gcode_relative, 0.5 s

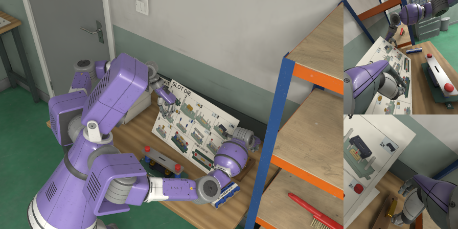R 694 -119 119, -1 0 -100, 94 34 -1, 58, tips 15 10 125, 24 83 126, 6 84 125, -10 40 66. L 465 215 205, -21 -5 -98, -61 79 9, 0, tips 15 -44 122, 24 -53 126, 5 -51 125, -10 -41 60. Base. Camera -188 -936 1398, 38 64 -67, 85 -52 -1

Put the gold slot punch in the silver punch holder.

T1 G91 G1 X1.1 Y0.6 Z-12.1 A0.1 B-0.7 C0.5 S58.6
T2 M100 (index) -0.8 1.2 -0.8
